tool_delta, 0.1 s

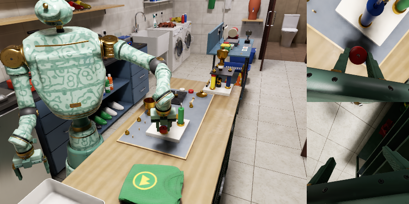R -595 775 770, 0 100 0, 95 0 32, 110. L 28 594 861, 0 96 29, 100 -1 2, 38. Base. Camera 1581, -1 46 89, 100 3 0

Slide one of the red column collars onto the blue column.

R500500500 L534502457500501500487 B500500500
